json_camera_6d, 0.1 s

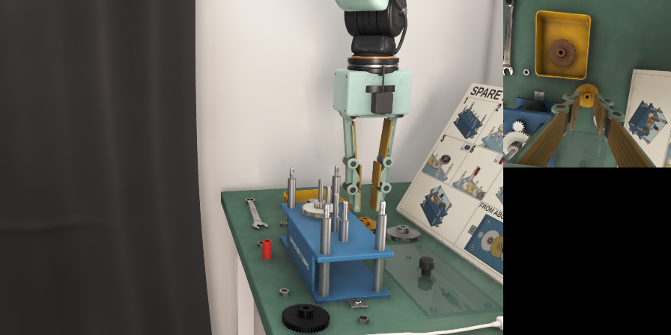R 217 57 1002, 0 97 25, 99 -4 15, 29. Base. Camera 370, 0 -97 -25
{"arm": {"position": [0.217, 0.057, 1.002], "rotation": [-0.160, -0.248, 0.955, 0.987, -0.044, 0.154], "gripper": 0.029}, "base": [0.000, 0.000, 0.000]}

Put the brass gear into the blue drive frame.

{"arm": {"position": [0.217, 0.076, 1.008], "rotation": [-0.160, -0.249, 0.955, 0.987, -0.045, 0.154], "gripper": 0.029}, "base": [0.000, 0.000, 0.000]}
